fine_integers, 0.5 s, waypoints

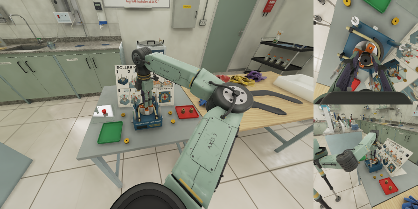R 716 -36 931, 0 1 -100, 89 46 0, 36. Base. Camera 240 -15 1310, 75 -13 -65, -18 -98 0
71632,-3635,93127,-16364,-26762,-62,3636,0,0,0

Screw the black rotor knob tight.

71557,-3615,93255,1464,-31351,18,3638,-19,-34,3
